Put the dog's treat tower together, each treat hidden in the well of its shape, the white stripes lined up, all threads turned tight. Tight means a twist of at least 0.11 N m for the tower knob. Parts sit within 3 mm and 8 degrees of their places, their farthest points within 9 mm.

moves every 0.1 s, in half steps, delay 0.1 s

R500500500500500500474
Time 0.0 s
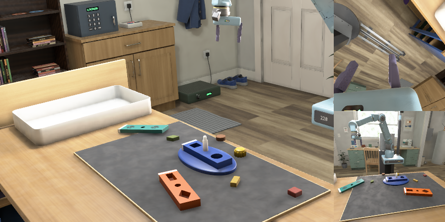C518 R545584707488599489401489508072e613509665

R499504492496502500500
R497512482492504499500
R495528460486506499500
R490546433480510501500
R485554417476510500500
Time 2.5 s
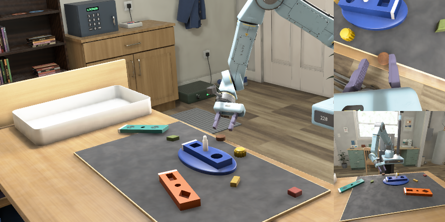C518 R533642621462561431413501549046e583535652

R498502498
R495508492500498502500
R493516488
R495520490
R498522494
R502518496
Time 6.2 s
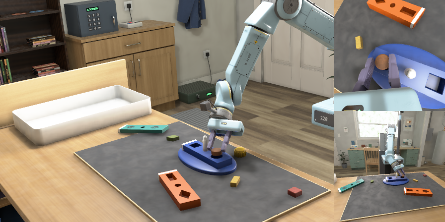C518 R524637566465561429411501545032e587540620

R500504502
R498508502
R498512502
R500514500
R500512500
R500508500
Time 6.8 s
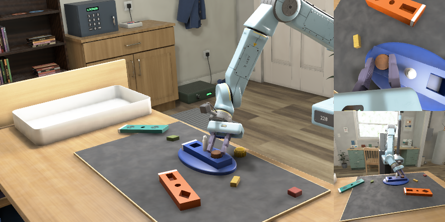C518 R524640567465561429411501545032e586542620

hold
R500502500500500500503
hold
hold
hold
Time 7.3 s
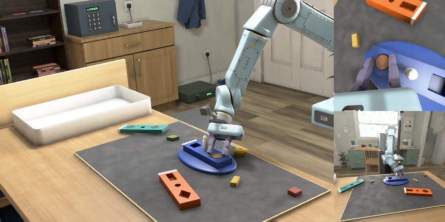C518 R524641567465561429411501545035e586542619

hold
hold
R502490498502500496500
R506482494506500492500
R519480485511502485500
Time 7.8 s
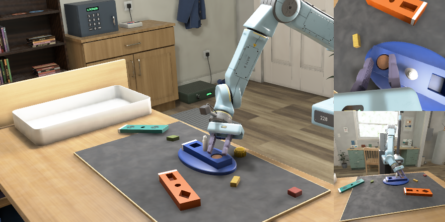C518 R524640566466563430411502545035e586542620

R532484474515504479500
R540488464519506477500
R547494459523508477500e552482435
R551498455525512482500e568488410
R555500451527516486506
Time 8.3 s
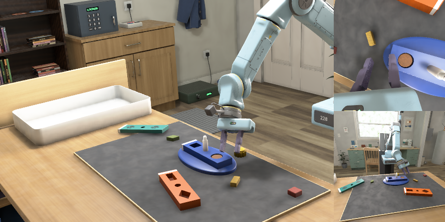C518 R534637558476580444414510551035e595536611

R557500451529520492500
R557502451526522498500e590506413
R557502449520524507500e591508422
R557504449515526515500e601512422
R557504449505524522500e596512436
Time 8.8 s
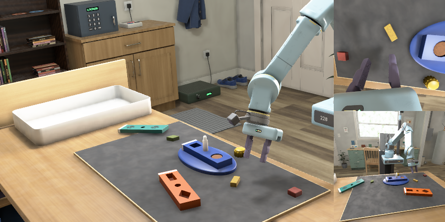C518 R550637545469590469426497567041e619536587

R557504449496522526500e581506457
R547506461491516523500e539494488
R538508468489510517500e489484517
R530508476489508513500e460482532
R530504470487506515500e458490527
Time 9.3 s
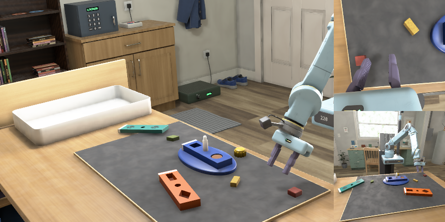C518 R563639533446579471440489579041e630535581

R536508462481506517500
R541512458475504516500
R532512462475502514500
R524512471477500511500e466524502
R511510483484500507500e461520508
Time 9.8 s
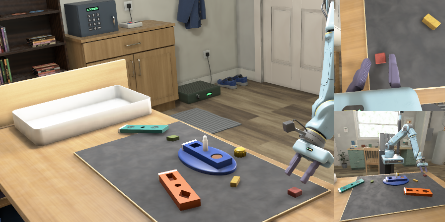C518 R572641523436565459444496583041e624537583

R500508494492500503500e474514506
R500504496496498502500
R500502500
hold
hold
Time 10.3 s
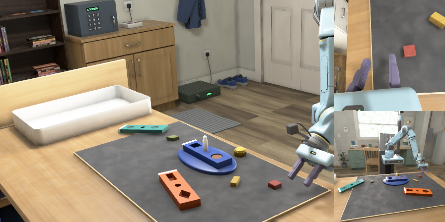C518 R573642522435560455443501582041e617540584

R491498509502502500500e485498509
R483496523e468496524
R472492538500502500500e451494543
R463490546500502500500e449492549
R461494546500504500500e453496545
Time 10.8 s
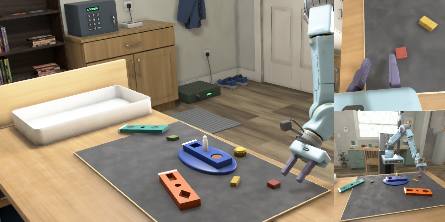C518 R567641529434561456445500583041e609539592

R466500534e458504537
R477510519e471510520
R488512505e486512505
R496508500
hold
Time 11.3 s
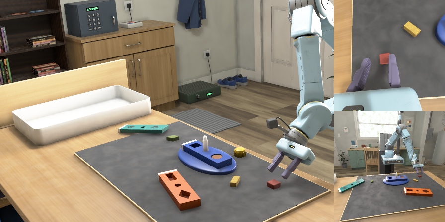C518 R562642534433561457446500584041e602541597

hold
hold
R494508496
R488516493
R488522493498502500500
R494524496e478526501
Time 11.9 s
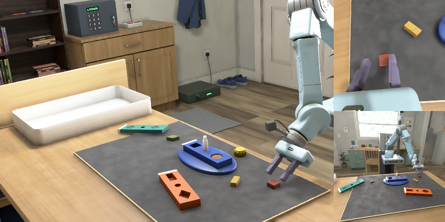C518 R560644533433560457446500584041e600544596

R500518496500500500500e478522505
R500512496e484514505
Re492508503
hold
hold
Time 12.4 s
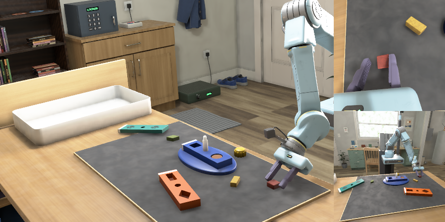C518 R560648532433560457446500584041e597547597

R500500500500500500483
R500500500
hold
hold
hold
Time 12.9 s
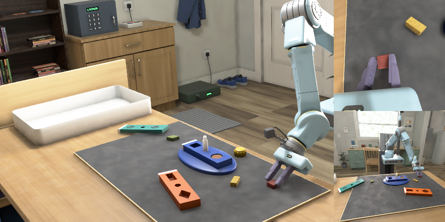C518 R560648532433560457447500584026e597547597

hold
R498482504
R493462510
R476444529
R457436549
R444440567
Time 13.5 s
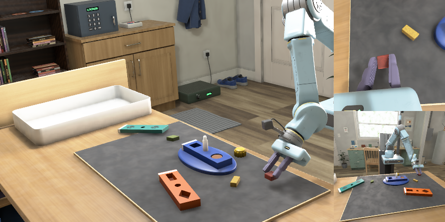C518 R556639537433560457446500584026e598538605

R439448574
R437456576
R435460578
R435464578
R435466578
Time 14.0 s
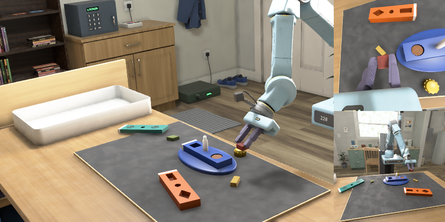C518 R539625557433560457446500584026e595529625

R431470580
R431476582
R433488582
R433502582
R437530574
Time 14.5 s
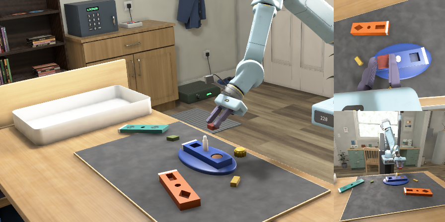C518 R522619577433560457446500584026e591527641

R446554561
R466568538
R485566519
R496550506e469546520
R500532502e481530513
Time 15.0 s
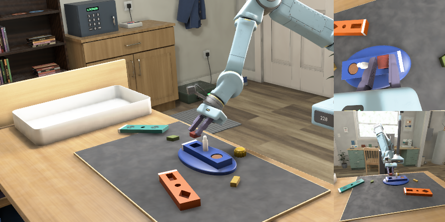C518 R510633591433560457446500584026e579541654

R500514500e492512503
Re498502500
R500500500
hold
hold
R500504500500498500500
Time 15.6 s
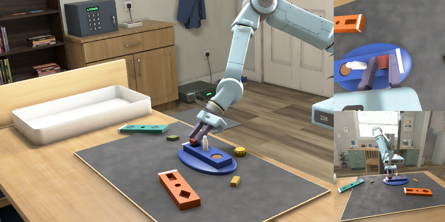C518 R510637591432560457446500584026e577545656

R500508502
R500512502
R500512500
R500512500
R500510500
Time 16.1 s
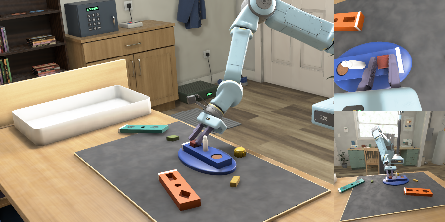C518 R510639591433560456446500584026e576547657

hold
R500500500500500500503
hold
hold
hold
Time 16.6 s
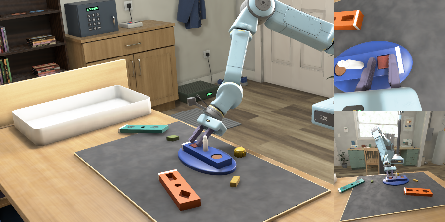C518 R510640591433560456446500584029e575548657

hold
hold
R500482500500502498500
R500462498502504498500
R497436490504506494500
R489422477505508490500
